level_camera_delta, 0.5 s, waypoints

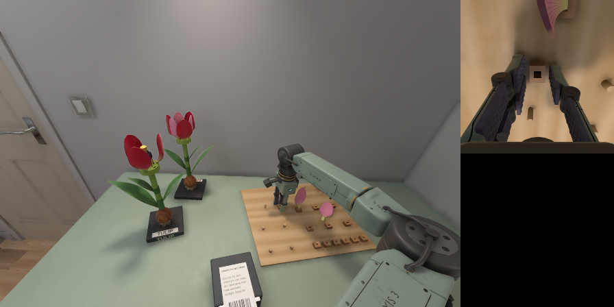R 212 561 507, 1 100 -1, 13 -1 -99, 28. Base. Head 14 31. Camera 591, 0 52 85, 100 0 0

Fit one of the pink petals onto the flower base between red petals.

R501443500500503500500 B500500500 E499500
